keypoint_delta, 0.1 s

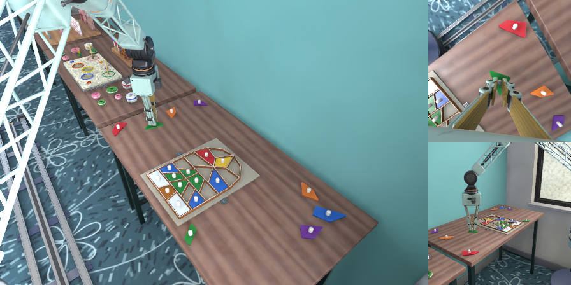R -279 769 1034, 0 100 2, 11 -2 99, 13. Base. Camera 863, 0 66 75, 100 0 0

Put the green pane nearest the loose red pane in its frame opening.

R540500461495500503506500491 B500500500
